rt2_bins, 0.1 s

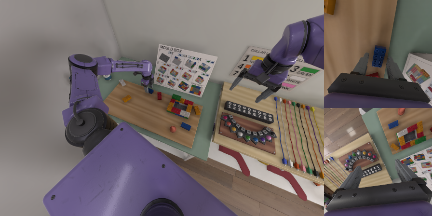R 538 -56 355, 0 0 -100, 0 100 0, 94. L 488 474 47, 0 0 -100, 99 16 0, 52. Base. Head 38 59. Camera 103 42 704, 40 31 -86, 61 -79 0

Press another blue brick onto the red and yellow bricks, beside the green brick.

0 128 128 128 128 128 128 0 128 128 125 128 128 128 115 128 128 128 128 128
